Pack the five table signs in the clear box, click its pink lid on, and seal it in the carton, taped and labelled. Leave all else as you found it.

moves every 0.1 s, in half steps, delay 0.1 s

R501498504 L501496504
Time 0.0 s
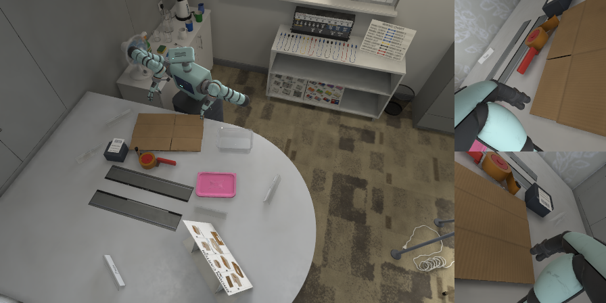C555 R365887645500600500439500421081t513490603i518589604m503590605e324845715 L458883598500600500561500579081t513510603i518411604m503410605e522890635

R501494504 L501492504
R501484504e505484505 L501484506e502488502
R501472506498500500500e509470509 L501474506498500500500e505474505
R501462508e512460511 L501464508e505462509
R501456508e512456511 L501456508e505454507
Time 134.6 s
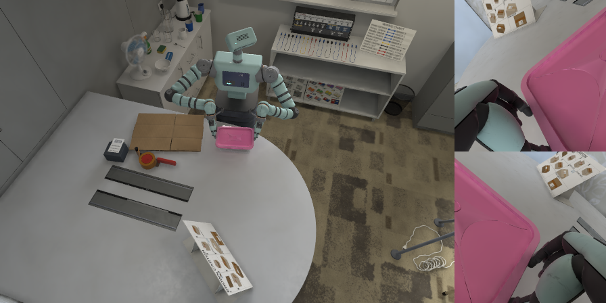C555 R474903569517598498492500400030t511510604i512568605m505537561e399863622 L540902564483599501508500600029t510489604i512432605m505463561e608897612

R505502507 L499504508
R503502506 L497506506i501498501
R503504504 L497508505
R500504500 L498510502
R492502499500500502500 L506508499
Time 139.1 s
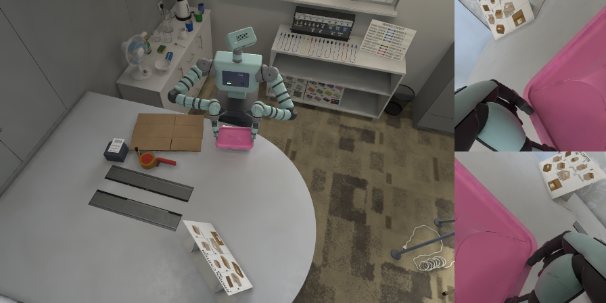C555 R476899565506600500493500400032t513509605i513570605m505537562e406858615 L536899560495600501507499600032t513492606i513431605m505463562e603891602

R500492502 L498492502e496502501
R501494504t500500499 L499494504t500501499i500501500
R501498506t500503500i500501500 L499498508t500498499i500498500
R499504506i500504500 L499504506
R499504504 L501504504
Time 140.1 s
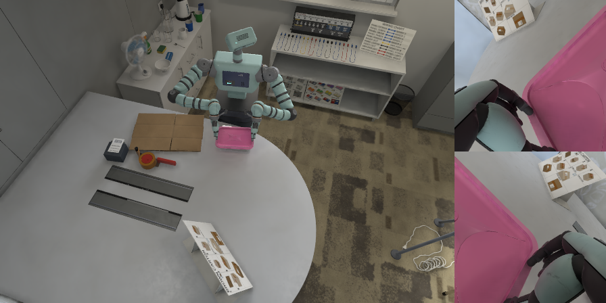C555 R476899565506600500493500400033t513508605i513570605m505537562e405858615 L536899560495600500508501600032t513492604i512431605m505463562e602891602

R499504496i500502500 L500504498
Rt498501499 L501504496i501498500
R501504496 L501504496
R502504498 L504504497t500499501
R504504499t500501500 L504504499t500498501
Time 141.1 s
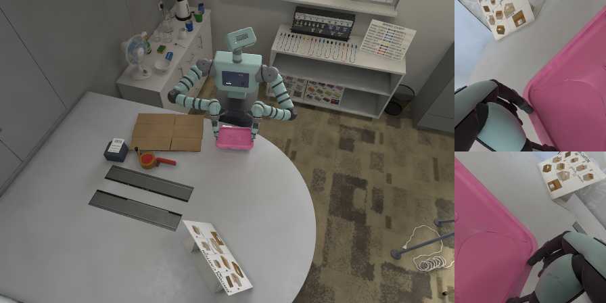C555 R477899565506600500493500400031t512510605i512572605m505537562e406858615 L536899560495600501508500600033t514491605i513428605m505463562e603891603

R499504506i501500500 L499504506t498499500
R499504504t502497500
R500504500t501496500i500498500 L500504500t498500500i500502500
Ri500498501 Lt498501500
R500504500i500498501 L500504498
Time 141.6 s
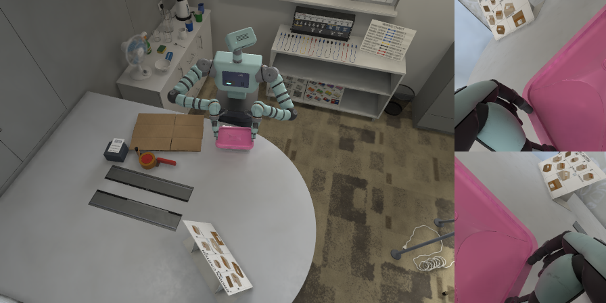C555 R476899565506600500493500400032t513509604i513572605m505537562e406858615 L536899561495600501507500600032t513491605i513428605m505463562e603891602

R500510500 L500510498i500502500
R500514500i500497500 L500514500
R500520500t500501500 L500520502i500502500
R500524498 L500524500t498500500
R500526498
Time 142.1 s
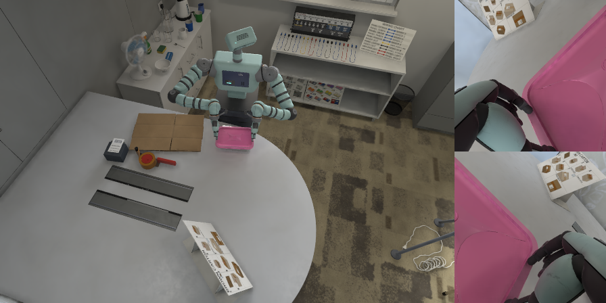C555 R477900565506600499493499400034t513508604i513572606m505537562e406859615 L536899561495600500507500600032t513491604i512428605m505463562e603891603

Ri500496500 Lt498501500i500504500
Rt500500501i500495500 Lt498502500
Ri500494500 Li500505500
L502524498
Ri500493500 Li500505500
Rt500501501 Lt498502501
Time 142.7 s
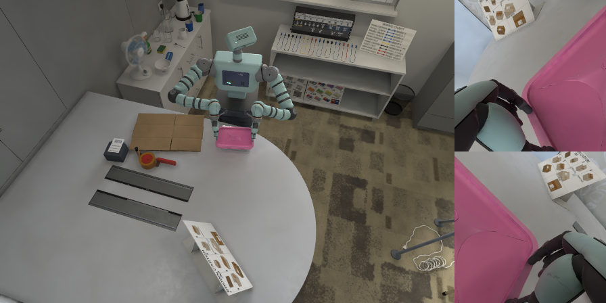C555 R477899565506600500493500400034t513507604i513572605m505537562e406859615 L536900561494600500507500600033t513491604i512428605m505463562e603891603

Li501506501
R500524498i500493500
R500516498i500493500 L500516498
R500508498i500493500 L500508498i501506500
R500498498t500502500i500493500 L500498500t498502500i501506500
R498492500 L500492502
R499496504 L501494504t499500500
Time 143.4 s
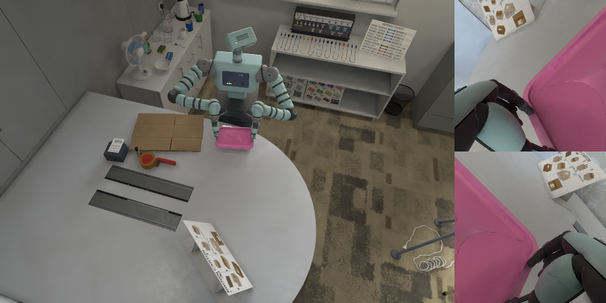C555 R477899564506600500493501400032t513508605i512568605m505537562e406858615 L536899560495600501507500600032t512493605i513432605m505463562e603891602

R501502506t500500499i500502500 L501500506t501499500i500499500
R501506506i500505500 L501506506i500496500e495516509
R501510506t500499500i500506500 L499510504i499495500
R498510502t500498500 Lt501499500
R496510499i501504500 L496510499t502501500i499497500
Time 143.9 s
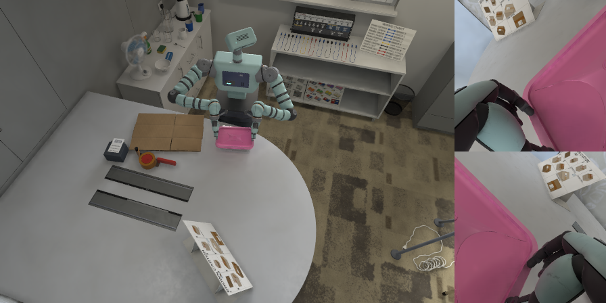C555 R477899565506600499493500400029t513511604i512568605m505537562e406858615 L536899561495600500508500600031t511491604i513432605m505463562e603892603

R495510497 L496510499
Rt499496500 L496510499t503501500i500497500
Rt499495501i500504501 Li500496500
R497510496 L497510496t504501500
R499510494 L499510494
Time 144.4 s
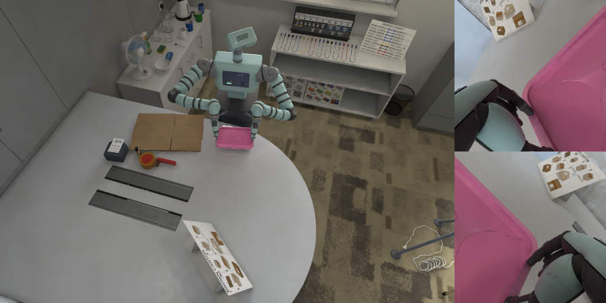C555 R476899565506600499493500400031t513509605i513570606m505537562e405858615 L536899560495600500508500600032t511492604i512431605m505463562e602892602

R501510494t499495500 L501510494i500496500
R502510498 L501510496i500495500
R502510500 L504510499t503500501
R504510501 Lt503499501
R504510501i500501499 L504510501
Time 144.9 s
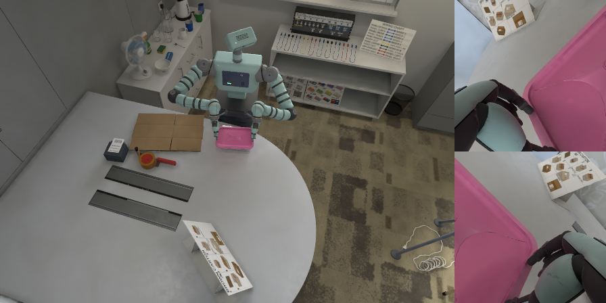C555 R477899565506600499492500400034t512507605i513572606m505537562e406858615 L536899560495600500508500600034t514492604i513428605m505463562e603892603

R502510502i500500499 L502510502
R501510504t501498500 L501510504t501500500
R499510506i500499500 L499510504i499500500
Ri500498500 L497510505i500501500
R499510504 Lt500501500i500502500
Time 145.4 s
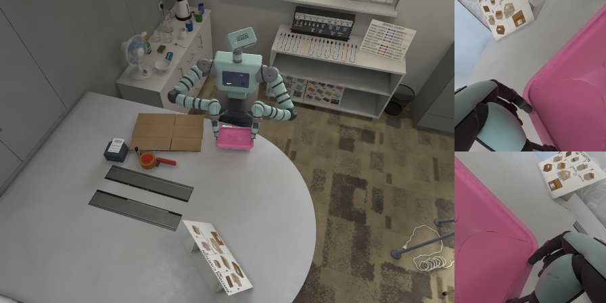C555 R477899565506600500493501400034t512508604i513573605m505537562e406858615 L536899561495600501508500600034t514491604i512426605m505463562e603892603

R498510502i500496501 L498510500
R498510500t501497500 Lt500501501i500504501
R498510498 L498510500
R498514500i500496500 L498514500i501504501
R498518500 L498518500i501504500
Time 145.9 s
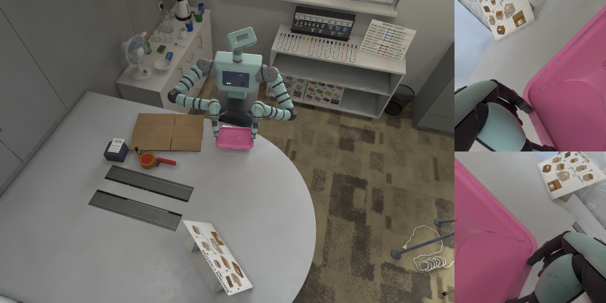C555 R477899565506600499493500400034t512507604i513571606m505537562e406859615 L536899560495600500508500600034t513492605i512428606m505463562e603892602

R500522500t501499500i500496500 L498522500i501505500
R500524500 L498526500
R498526500
Rt502499500i500495500 Li501506500
Ri500494500 Lt500501500
Rt502499501 Li501507500
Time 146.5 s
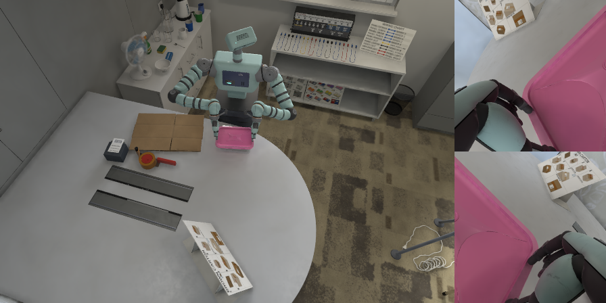C555 R477900565506600499493499400034t512508604i513572605m505537562e406859615 L536899560494600500507500600033t513492605i512428605m505463562e602892602

Ri500493500
hold
Ri500492500 Li502508500
hold
R500522498i500492500 L498522500
R500508498t502500501 L498508500
R496494501 L502492500500500500500i501508500
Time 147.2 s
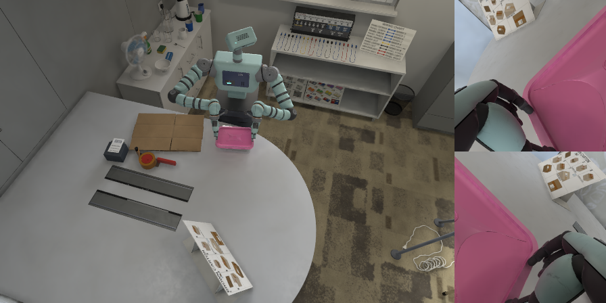C555 R477899565506600500493500400033t513507605i512570605m505537562e406858615 L536899560495600500507500600033t513492605i513430605m505463562e603892602

R483482506499502496500 L517482504499500504500
R466474517499500490500t500501500i500499500 L536474511499502510500i499500500
R445480530496496486500i500504500 L556480523500504514500t500499500i499495500e549514552
R436494535496492482500t499501499i500505500 L566494527498506518500i499494500e553532576
R448510533494484485500i500505500 L556508523496514517500e540542583
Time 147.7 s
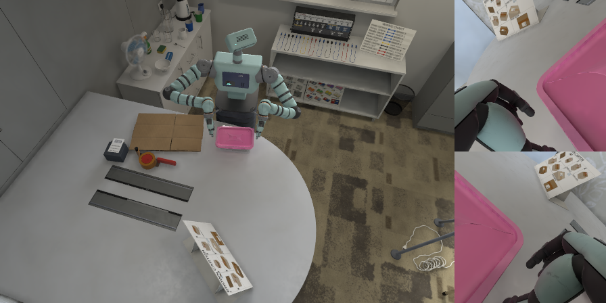C555 R466896569516599498496499400031t514509605i513568605m505537562e393857628 L547896563483599500510501599031t513492605i513432605m505463562e613894613

R463520525492478489500 L539520519493524511500
R472524518491474491500i500501500 L528526514491528509500
R478528519489470491500 L524528515491528509500
R479528521489470491500 L524528517489528508500
R479526523489472491500 L525526521489530508500
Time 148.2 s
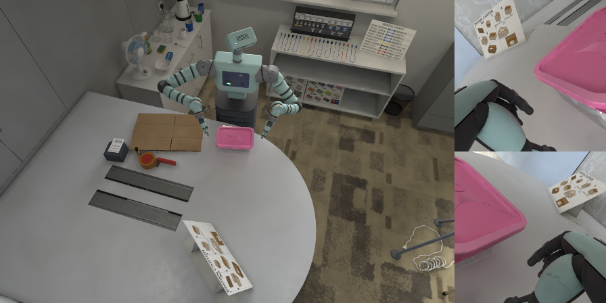C555 R458903575526596495521489403032t513509604i513570605m505537562e383862646 L555903567473596498535511593032t513492605i513430605m505463562e618904635

R479524525489472491500 L525524521489530510500
R481522523489472493500 L523524519489528510500
R488512514493482495500 L514514512493516505500
L505504503
R500500500
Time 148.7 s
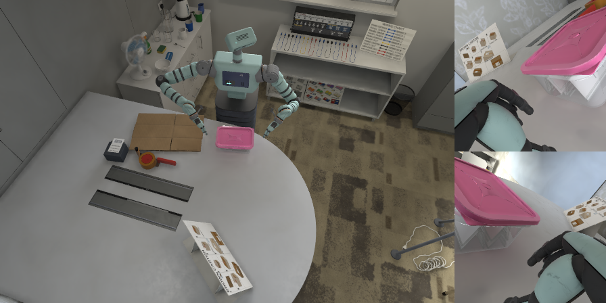C555 R454908579532594493538480409032t513509604i513570605m505537562e380861655 L560908571467594496550521584032t513492605i513430605m505463562e618908646

hold
hold
hold
R503496504
R503496504 L501496504
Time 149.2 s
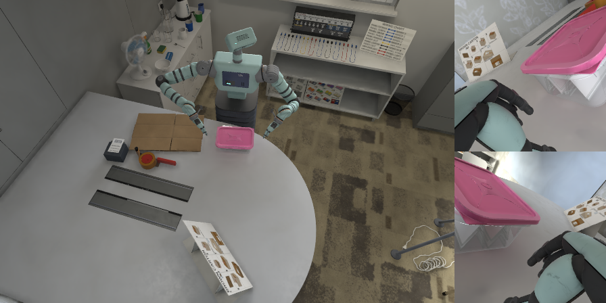C555 R454908579532594493538481409032t513509604i513570605m505537562e380861655 L560908571467594497550520584032t513492605i513430605m505463562e618908646

hold
hold
R511490494505514503500 L487490496505488495500e495498476
R522484485509526509500 L474484487511474490500
R525482478511530509500 L474482483511470490500
R525482478511532509500 L474482483511470490500
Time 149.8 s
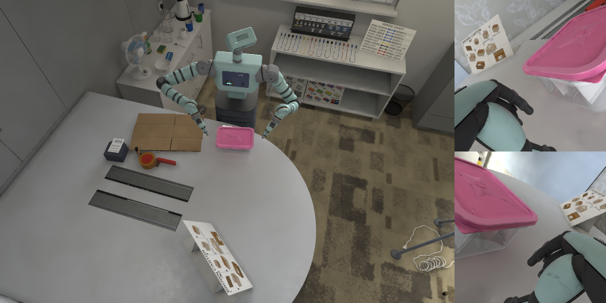C555 R457906577529596493529485405032t513509604i513570605m505537562e382863650 L557906570471596498543515589032t513492605i513430605m505463562e617907641

R526480480511532509500 L474482485511470490500
R526480482511530509500 L474482485509470491500e483480432
R526482484509528509500 L472482488509472491500e476478431
R528484486507526509500 L468484490509474493500
R535492489507516505500 L465490495505482495500
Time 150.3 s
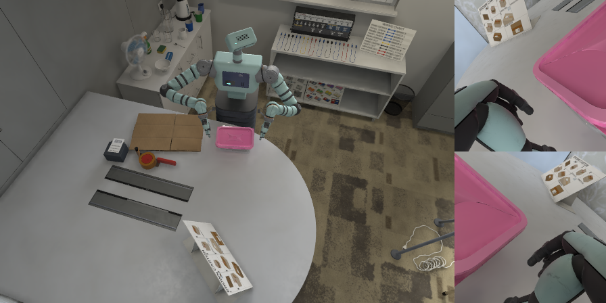C555 R465902571519598497498497400032t513509604i513570605m505537562e392863630 L549902564481598501514502599032t513492605i513430605m505463562e612899619

R538498495502508502500 L462498501502492498500
R532500500 L468500504
R524500501 L476498505500500500500
R518498502 L481496507
R514496502 L485496506
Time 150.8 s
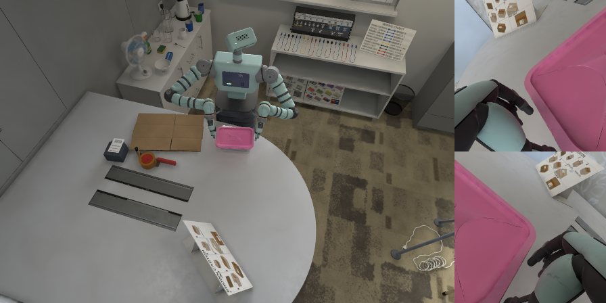C555 R473902569517599498492499400032t513509604i513570605m505537562e399865623 L540902564483599501508500600032t513492605i513430605m505463562e607899612

R508490503500500500500 L492490503
R505484505t502499501 L496486503
R506488511500502500500t504499501 L496488503500504502500t504501500
R506492515500506500500i502500501 L498492502500508502500
R508494517500506498500 L498494502500508500500t505501500i502500501
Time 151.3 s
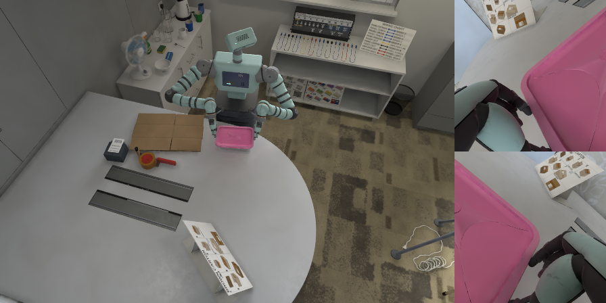C555 R474900570516599498491499400032t510509604i511570605m505537562e399863622 L539900564483599502508500600032t510491604i511430605m505463562e607898611

R509496519500506500500t505499500i503500500 L498496502500508500500
R509498519500508500500t506499500i503500500 L498498502500508502500t506500500i503500500
R508498517500506498500 L499498504500508502500
R506498513i503500500 Lt507500500e494508503
Rt506500500
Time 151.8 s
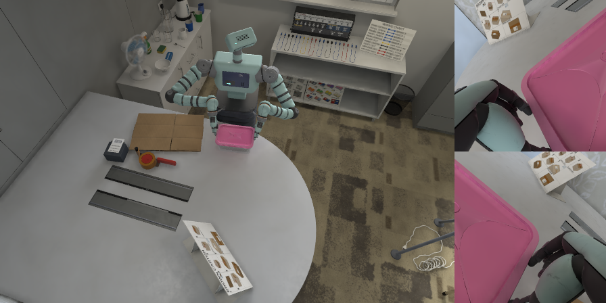C555 R475900574517599496484499401032t511508604i512570605m505537562e400863621 L540900564483599503515500599032t511491604i512430605m505463562e608898612

R505498503500500500500t507500500 Lt507501500
L494498503500502500500
Ri503500501 Lt508501501i503500501
hold
Rt507499501
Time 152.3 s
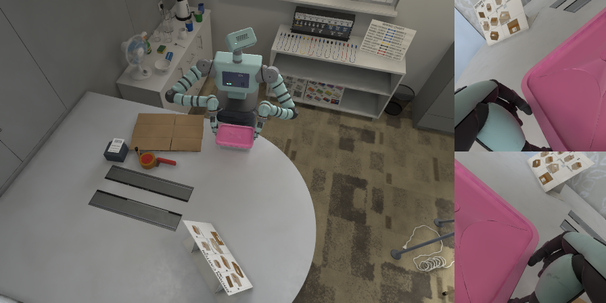C555 R475900574516599496483499401032t511509604i513571606m505537562e400863621 L540900563483599503516500599033t511492605i512430606m505463562e607898612

R506502503t508499500 L495502505t508500500
R506506503 L494506503
R504508501t508499500 L494508503
R504508501 L493508505t509500500
R503504504 L491506505i503499500
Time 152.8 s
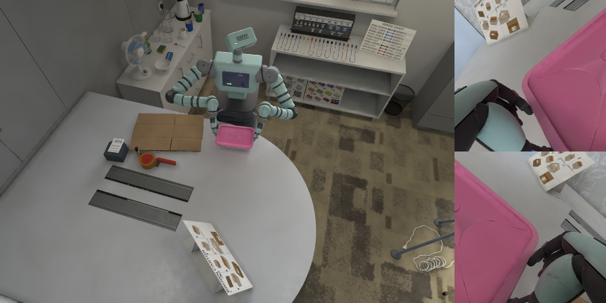C555 R475902574516599496483499401033t512508604i513570606m505537562e400864621 L540902563484599503516500599032t512492604i513430606m505463562e607899613

R503500504i503500500 L491502505
R504500501t508499500 L492500503
R508500499 L494500501t509500500
R510500501t508500500 L496502503
R513500504i502500500 L499502506i502499500
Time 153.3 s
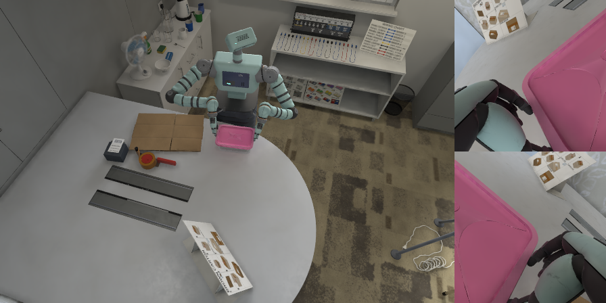C555 R475903574516599497483499401033t512508604i513570605m505537562e400864621 L540903563484599503516500599032t512492604i513430605m505463562e607900614

R511500507 L495502509t509500500
R507502507i502500500 L493502509
R505504503 L491504507
R502504502t508500501 L492504503i502500500
R494498503 L502498502
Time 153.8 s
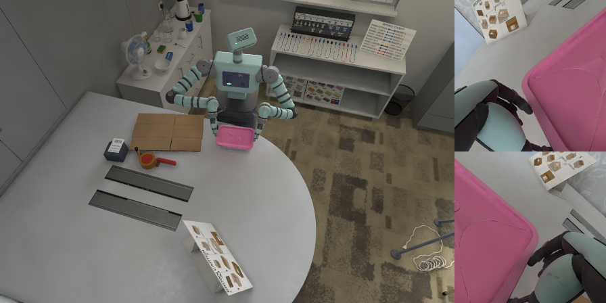C555 R475904574516599496484499401033t512508604i513570605m505537562e400865622 L541904563484599503516500599032t512492604i513430605m505463562e607901615

R488492504502500502500 L510490499500500500500
R490476497503500508500t507500500 L507474495499500492500
R498460488502500514500t504500500i499500500 L499462490498500486500i499500500
R517466479502500514500t501501500i498500500 L476468487498500484500t502499500i498500500
R533482475502500512500t500501500 L460480485498500488500t500499500e459478451
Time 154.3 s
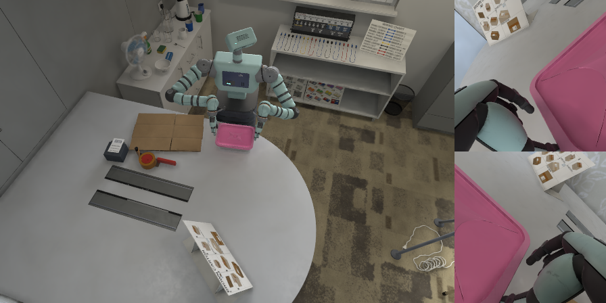C555 R474898573509600498484499401034t517507605i514570605m505537562e401860620 L541899562491600502517500599034t517493604i514430605m505463562e608896610

R526490484t504502500 L467490492499500494500
R514494496t511502500 Lt510498501
R506496503500502500500t517503500 Lt516497501
Rt519504500 Lt518496501
Rt521504501 Lt520496501
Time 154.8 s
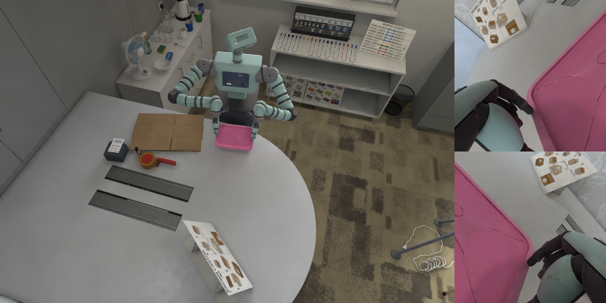C555 R477897570504600499485500401033t503508603i513570605m505537562e407857614 L537897560496600501518500598034t504493603i513429605m505463562e603892603

R506500503t522503501 L492500503t522496501
R508512501499504496500t524503501 L490510503500496502500t523496501
R510522501t526504500 L487520506501494504500t525495500
R510518503499506496500t528505500 L487520508t527494500
R510514503t530505499 L489516508t529494499
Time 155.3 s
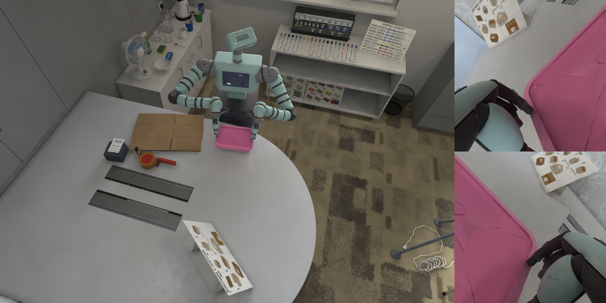C555 R477900570505600498484499401034t502507603i513571605m505537562e406860615 L537900560495600500517501599034t503493604i513429605m505463562e603895605

R510516501504504497500t532506499 L488516504t531494499
R504516497t512503499 L494516499t511498499i500501500
Rt491498501 Lt488502501
Rt485497502 Lt483504501
Rt489497501 Lt489503501
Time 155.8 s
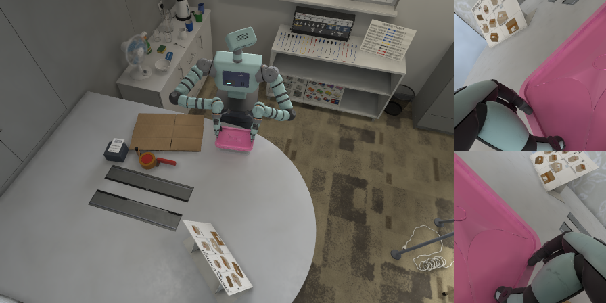C555 R478902570506600498483499402030t524510604i512570605m505537562e408861614 L535902560494600500515501599030t522489604i512429605m505463562e602896606

Rt491499500 Lt494502500
Lt494501500i501501501
Rt493499500
Rt492499500 Lt493501500
Rt490499500 Lt492502500
R498502500 L502502500t491502499
R498468500t489499499i502500501 L498468500i502500500
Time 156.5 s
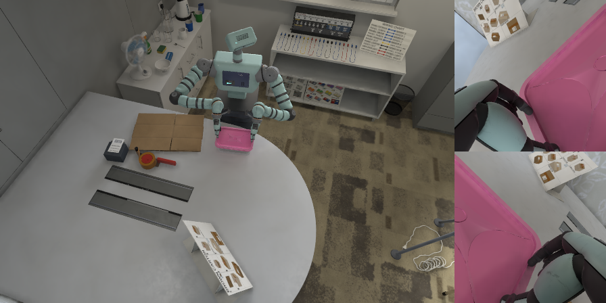C555 R479902570506600498482499402032t517509605i512570605m505537562e408861614 L535901560493600500515501599032t517491605i512430605m505463562e602896606

R494430501t489496499i502503501 L494430501t490505499i502497501
R472426504t498496500i500504500 L486426500t498504500i500496500
R448448505500500502500t504497500 L478448499t503503500e481460462
R422472505 L469472496500500502500t504501500e470486476
R403490501501500504500 L464488491501502504500e466502484
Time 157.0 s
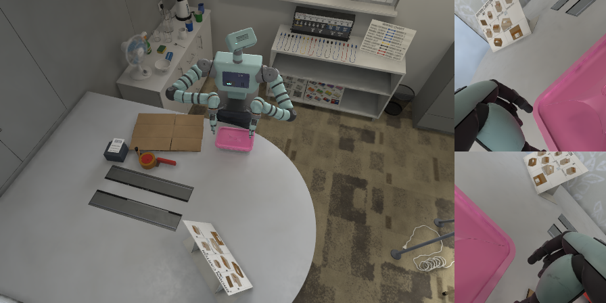C555 R468888569505600499482500402038t511505604i513574606m505537562e400851619 L531888559493600501515500599038t511496604i513426606m505463562e598885595

R397496498t502500500 L462494487501502504500e464506489
R398498496501500504500 L464496485e464504489
R401498497501500504500 L466496486501500504500
R401496497501500504500 L468498488
R401496499501500504500 L468496488499502504500
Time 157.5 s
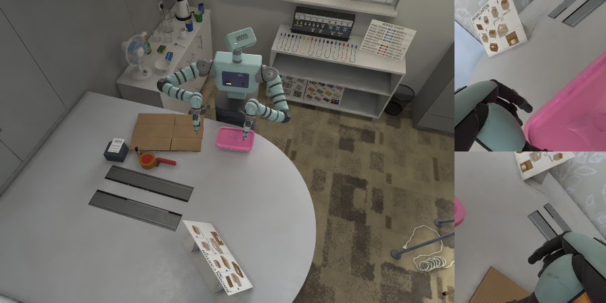C555 R439888568502600500483500402038t513505604i513574606m505537562e385850639 L520888554490600502516499599038t512496604i513426606m505463562e589885592

R401496499501500504500 L468496488
R401496499501500504500 L466496488499500504500
R401496497501500504500 L466496486501500504500
R403496497501502504500 L468496486501502504500
R403496497501502504500 L468496486
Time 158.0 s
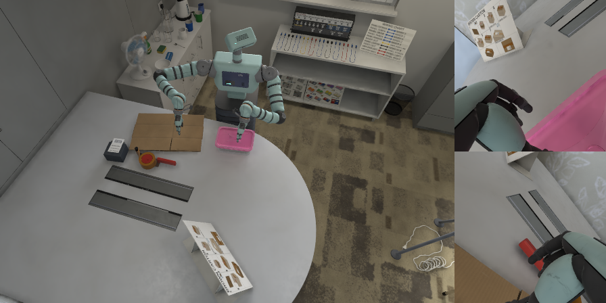C555 R411887567499600501482500402038t513505604i513574606m505537562e379846655 L510887550487599503517500599038t512496604i513426606m505463562e580885589

R403496497501500506500 L468496486499500504500e465502497
R403496499 L470496486499500504500
R403496499499500504500 L468496488499502504500
R403496497499500504500 L468496488
R403494497501502504500 L470496486501500504500
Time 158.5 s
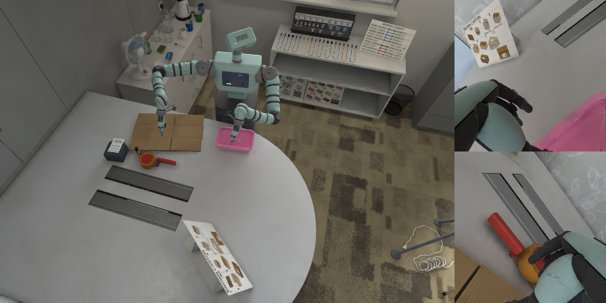C555 R382887565496600501483500401038t513505604i513574606m505537562e377844661 L500887545485599503518500598038t512496604i513426606m505463562e571884588

R403496497501502506500 L468496486
R403496497 L468496486499502504500
R411496498499500504500 L470496488499502504500
R448496501 L485496494
hold
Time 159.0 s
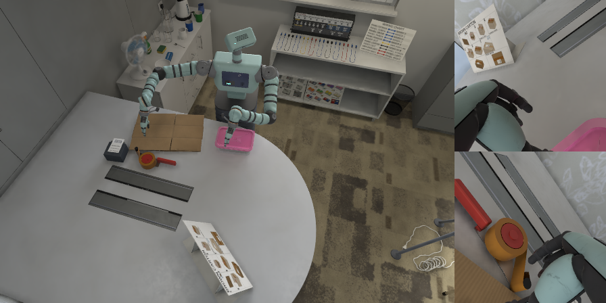C555 R358887564493600501482500402038t513505604i513574606m505537562e378847659 L492887541482598503519500598038t512496604i513426606m505463562e565881587

hold
R506494501500500502500
hold
hold
R502498502 L500498502
